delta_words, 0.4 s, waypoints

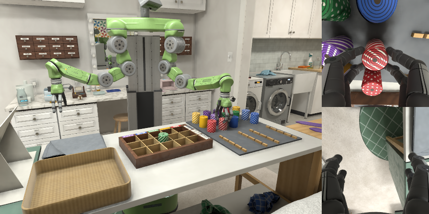R -634 358 1290, 0 100 0, 22 0 -98, 126, tips 18 -74 147, 18 74 147, -18 74 147, -18 -74 147. L 396 458 1309, 1 100 0, 45 0 -89, 40, tips 19 28 146, 18 -29 146, -18 -25 146, -18 24 146. Base. Camera 535, 0 27 96, 100 1 0

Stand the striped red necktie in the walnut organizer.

R right 0t500500500i500500500m500500500r500500500 L left 4 up 49 near 3 close 16t500493498i500509499m500509498r500491498 B500500500
